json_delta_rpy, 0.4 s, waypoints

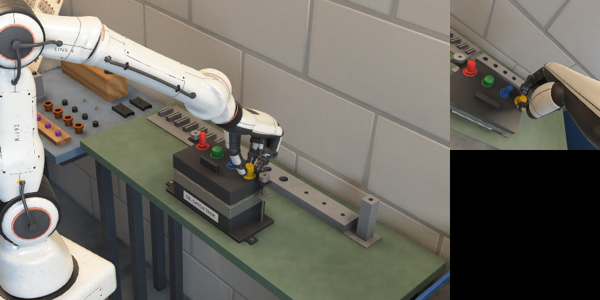R 547 -200 162, 5 -2 -100, 97 -22 6, 14, tips 22 48 177, 35 84 178, 8 83 178, -14 61 79, -31 60 72. Base. Camera -578 -896 1059, 69 47 -54, 57 -82 2

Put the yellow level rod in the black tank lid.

{"arm": {"position": {"x": -0.1, "y": 0.1, "z": -1.4}, "rotation": {"roll": 0.0, "pitch": 0.1, "yaw": 0.0}, "grip": 0.21, "thumb": {"thumb_x": 0.0, "thumb_y": -9.4, "thumb_z": -0.4}, "index": {"index_x": -0.4, "index_y": 10.1, "index_z": 0.0}, "middle": {"middle_x": 0.2, "middle_y": 10.4, "middle_z": -0.1}, "ring": {"ring_x": 0.0, "ring_y": -1.0, "ring_z": 2.0}, "little": {"little_x": 0.0, "little_y": -1.0, "little_z": 2.0}}}
